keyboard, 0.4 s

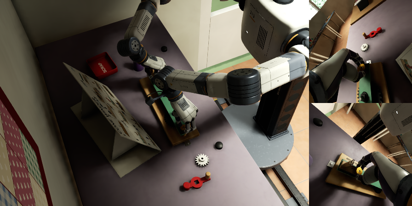R -63 1173 1028, -1 99 -15, 96 5 26, 18, tips 16 29 124, 24 62 125, 6 63 125, -10 43 56, -22 42 50. L 43 1183 775, 1 100 0, -69 1 73, 18, tips 17 -31 123, 24 -64 126, 6 -63 125, -10 -43 56, -22 -42 51. Base. Camera 1252, -5 80 60, 100 6 0

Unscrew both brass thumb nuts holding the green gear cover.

R> q9 x15 thumb 2 1 0 L> a1 r2 s3 q10 j1 x15 thumb 1 0 0 index 0 1 -1
